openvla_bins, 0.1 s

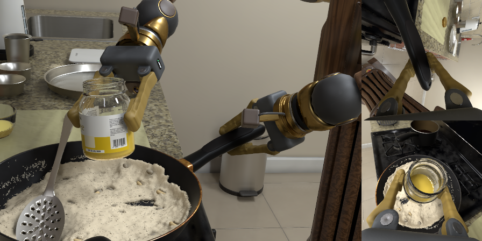R -104 -6 678, -30 75 -58, -91 -6 40, 73. L 90 31 849, -63 29 72, -37 -93 5, 19. Camera 415, 7 -93 -36

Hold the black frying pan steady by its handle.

130 130 123 121 132 120 162 128 128 128 128 128 128 0
